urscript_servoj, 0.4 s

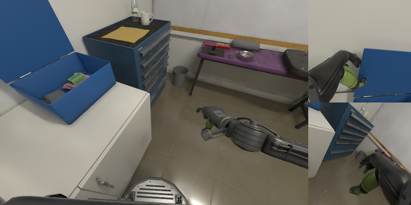R joints 43 71 -64 143 17 -65 71, 401 -197 62, 28 8 -96, 94 16 28, 54, tips 15 -1 125, 15 94 125, 7 43 74, -10 41 66, -21 39 60. L joints 69 80 -26 71 49 -67 70, 493 718 381, 75 -3 -66, -18 -97 -16, 40, tips 15 -19 124, 24 -74 125, 6 -74 125, -10 -40 66, -21 -39 59. Torso joints 332. Base. Head 3 49. Camera 99 5 518, 66 3 -75, 5 -100 0
servoj([0.7456, 1.2325, -1.1158, 2.5015, 0.3001, -1.1263, 1.2471]) # right
rq_move(111) # right
set_thumb([0.015, -0.001, 0.125]) # right
set_index([0.015, 0.094, 0.125]) # right
set_middle([0.007, 0.043, 0.074]) # right
set_ring([-0.010, 0.041, 0.066]) # right
set_little([-0.021, 0.039, 0.060]) # right
servoj([1.2070, 1.3943, -0.4453, 1.2319, 0.8574, -1.1722, 1.2304]) # left
rq_move(148) # left
set_thumb([0.015, -0.019, 0.124]) # left
set_index([0.024, -0.074, 0.125]) # left
set_middle([0.006, -0.074, 0.125]) # left
set_ring([-0.010, -0.040, 0.066]) # left
set_little([-0.021, -0.039, 0.059]) # left
set_torso([0.332])
set_base([0.000, 0.000, 0.0000])
set_head([0.0493, 0.8502])

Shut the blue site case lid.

rq_move(110) # right
set_index([0.015, 0.093, 0.125]) # right
set_little([-0.020, 0.039, 0.059]) # right
servoj([1.1936, 1.3795, -0.4510, 1.2261, 0.8445, -1.1544, 1.2448]) # left
rq_move(161) # left
set_thumb([0.015, -0.021, 0.124]) # left
set_index([0.024, -0.073, 0.125]) # left
set_middle([0.006, -0.073, 0.125]) # left
set_ring([-0.010, -0.040, 0.067]) # left
set_little([-0.021, -0.039, 0.060]) # left
set_base([0.000, 0.000, 0.0001])
set_head([0.0479, 0.8497])
